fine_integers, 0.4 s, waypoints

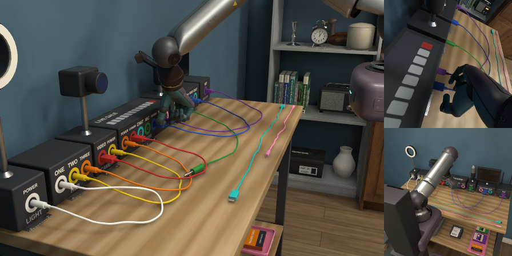R 629 17 839, 23 18 -96, -21 -95 -23, 15, tips 17 26 106, 17 68 107, 7 43 72, -10 40 64, -21 39 58. Base. Camera 184 998 1196, 33 -89 -32, -94 -35 0
62874,1661,83918,-29000,3444,-3123,1471,1669,2587,10631,1715,6797,10739,660,4319,7215,-992,3990,6445,-2105,3875,5819,0,0,0

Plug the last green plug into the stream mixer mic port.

55782,6029,87211,-29188,-5164,-2489,1599,1769,2487,10631,1667,6820,10738,661,4364,7456,-1025,3995,6485,-2126,3870,5898,-23,-10,0
